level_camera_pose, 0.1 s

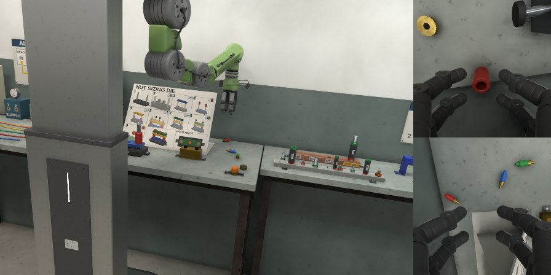R 125 313 1469, 0 100 0, -26 0 -97, 38, tips 19 -27 146, 18 27 147, -18 26 146, -18 -26 147. L -477 416 1692, 3 100 6, -91 0 42, 40, tips 18 28 146, 18 -28 147, -18 -28 147, -18 28 147. Base. Camera 499, 2 30 96, 100 -7 0
R531578617500600500474500403038t500500500i500500500m500500500r500500500 L381604673503600506409500542040t500500500i500500500m500500500r500500500 B500500500

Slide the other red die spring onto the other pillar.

R531578617500600500474500403037t500499500m500499500 L381606673503600506409500542039r500501500
